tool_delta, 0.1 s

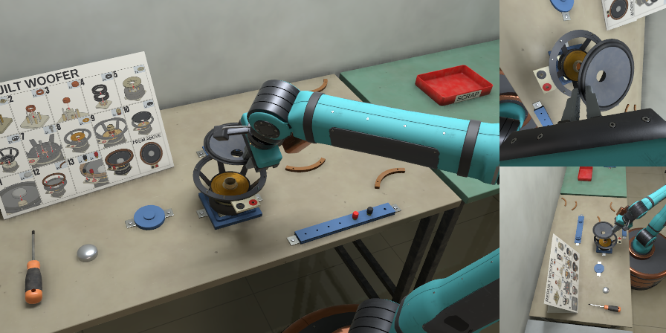R 20 718 839, -18 88 43, -34 -47 82, 12. Camera 901, 2 66 75, 100 -3 0

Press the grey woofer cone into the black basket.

R523466519501501500488
